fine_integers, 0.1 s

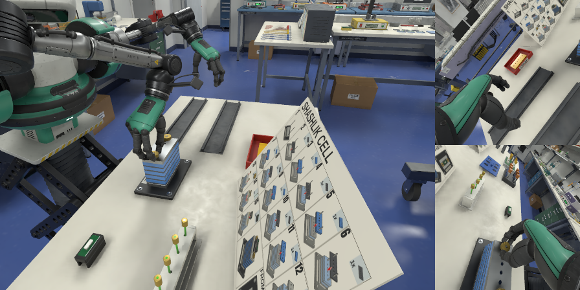R 429 -64 119, 1 0 -100, -12 -99 0, 16, tips 16 31 124, 24 61 126, 6 63 125, -10 43 56, -22 42 51. L 414 321 183, 0 0 -100, -98 21 0, 77, tips 15 -1 124, 24 -93 125, 7 -93 126, -10 -40 66, -22 -39 59. Base. Camera 777 -516 496, -30 78 -54, 93 36 0
42941,-6381,11859,31328,-1949,143,1626,1583,3111,12384,2407,6140,12565,598,6335,12521,-992,4299,5617,-2176,4170,5059,41433,32082,18278,19712,-24404,17,7671,1494,-85,12442,2411,-9252,12534,669,-9260,12557,-980,-4049,6560,-2159,-3881,5942,0,0,0

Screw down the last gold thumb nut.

42859,-6301,11925,31363,-1469,4,140,1732,3813,12234,2298,5674,12421,586,5836,12338,-1013,4244,5586,-2125,4128,5140,41463,32157,18239,19709,-24395,27,7697,1499,-34,12437,2409,-9269,12532,667,-9277,12558,-987,-4080,6491,-2139,-3875,5943,13,-4,-2
